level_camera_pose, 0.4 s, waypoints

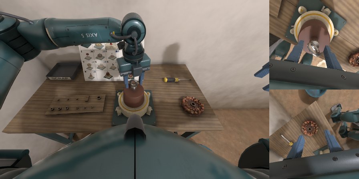R 390 198 202, -3 100 1, -35 0 -94, 52. L -4 298 287, 0 100 0, 94 0 33, 52. Base. Head 0 50. Camera 490, 0 77 64, 100 0 0
R597549301497600501465500406052 L499575322500600500594500533052 B500500500 E500500

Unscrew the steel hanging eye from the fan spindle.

L499575322500600500600500491007 E501500
